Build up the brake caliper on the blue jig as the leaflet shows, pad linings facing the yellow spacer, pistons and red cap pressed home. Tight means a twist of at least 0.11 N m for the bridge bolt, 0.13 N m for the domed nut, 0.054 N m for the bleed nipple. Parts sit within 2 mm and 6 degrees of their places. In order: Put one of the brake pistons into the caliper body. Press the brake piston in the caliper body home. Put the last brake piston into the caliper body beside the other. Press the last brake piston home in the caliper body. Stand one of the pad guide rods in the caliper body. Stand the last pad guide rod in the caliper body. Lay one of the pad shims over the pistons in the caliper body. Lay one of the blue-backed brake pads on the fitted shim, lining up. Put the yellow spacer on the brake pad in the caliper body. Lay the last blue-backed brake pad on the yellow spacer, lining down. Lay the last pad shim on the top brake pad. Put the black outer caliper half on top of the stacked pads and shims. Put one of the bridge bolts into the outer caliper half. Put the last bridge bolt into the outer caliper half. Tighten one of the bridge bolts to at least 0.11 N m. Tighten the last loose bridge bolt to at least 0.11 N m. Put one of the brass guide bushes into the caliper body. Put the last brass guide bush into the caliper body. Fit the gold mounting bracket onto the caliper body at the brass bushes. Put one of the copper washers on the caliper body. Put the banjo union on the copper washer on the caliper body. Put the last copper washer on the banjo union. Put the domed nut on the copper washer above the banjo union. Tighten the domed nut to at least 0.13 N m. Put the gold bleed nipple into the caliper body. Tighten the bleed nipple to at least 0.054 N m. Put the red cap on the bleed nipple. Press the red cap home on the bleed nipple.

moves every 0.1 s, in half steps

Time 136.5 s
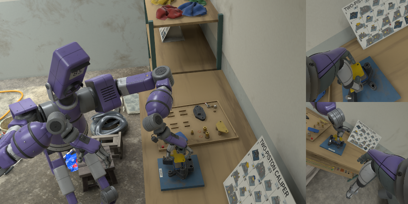C534 R424732500500600500599500486096t515488623i521606624m504606625r487607622e335716486 L508773538500599486400500495028t515482607i516423608m506455563r490457556e496711617

hold
hold
hold
hold
L500502500498498500500t501493498
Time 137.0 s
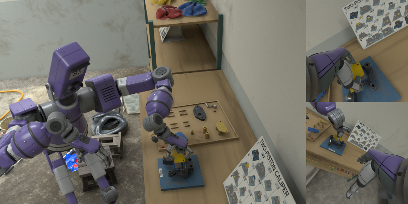C534 R424732500500600500599500486096t515488623i521606624m504606625r487607622e335716486 L509773538500599486400500495028t515482607i516423608m506455563r490457556e496711617

L502502500494496503500
L502500500494496503500
L502500502494496503500
L500500502496496502500
